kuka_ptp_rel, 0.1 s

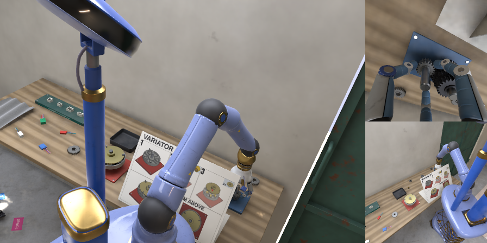R joints -24 42 -18 101 18 40 -114, 532 84 51, 1 -1 -100, -35 94 -1, 36, tips 0 -29 147, 24 12 147, -20 11 146. Torso joints 589. Base. Camera -357 -527 1130, 53 61 -59, 80 -58 12

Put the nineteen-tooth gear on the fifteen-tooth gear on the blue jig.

PTP_REL {A1 -0.04, A2 -0.24, A3 -0.07, A4 -0.02, A5 -0.11, A6 0.25, A7 0.08}
GRIP(38.3)
SET_index({index_x 0.6, index_y 1.1, index_z 0.4})
